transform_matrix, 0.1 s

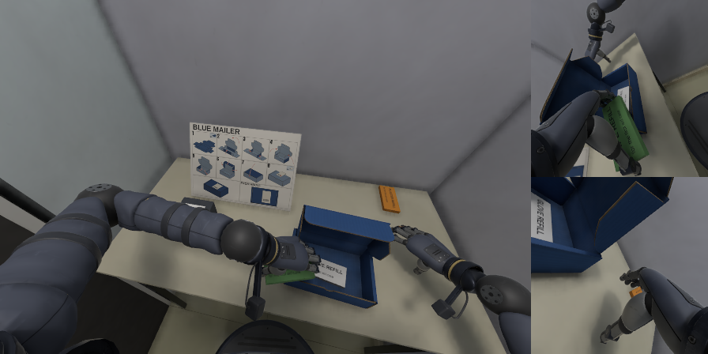R 385 -401 67, 34 -10 -93, 83 49 25, 96, tips 15 -12 123, 21 106 124, 4 106 125, -13 106 122, -28 104 102. L 295 -49 124, 8 1 -100, -14 99 0, 96, tips 16 22 118, 21 -115 118, 4 -114 122, -12 -113 118, -28 -107 101. Base. Camera 130 4 647, 69 4 -73, 5 -100 0
right matrix: -0.434 0.833 0.343 0.385 0.864 0.493 -0.103 -0.401 -0.255 0.252 -0.933 0.067; gripper: 0.096; thumb: 0.015 -0.012 0.123; index: 0.021 0.106 0.124; middle: 0.004 0.106 0.125; ring: -0.013 0.106 0.122; little: -0.028 0.104 0.102
left matrix: -0.988 -0.137 0.076 0.295 -0.137 0.991 0.008 -0.049 -0.076 -0.003 -0.997 0.124; gripper: 0.096; thumb: 0.016 0.022 0.118; index: 0.021 -0.115 0.118; middle: 0.004 -0.114 0.122; ring: -0.012 -0.113 0.118; little: -0.028 -0.107 0.101
base: 0.000 0.000 0.000

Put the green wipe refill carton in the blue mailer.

right matrix: -0.436 0.832 0.344 0.385 0.863 0.495 -0.102 -0.401 -0.255 0.253 -0.933 0.067; ring: -0.012 0.107 0.122; little: -0.028 0.105 0.102
left matrix: -0.992 -0.102 0.076 0.288 -0.102 0.995 0.005 -0.101 -0.076 -0.002 -0.997 0.121; thumb: 0.014 0.016 0.120; index: 0.021 -0.111 0.120; middle: 0.004 -0.108 0.123; ring: -0.012 -0.107 0.120; little: -0.028 -0.108 0.100
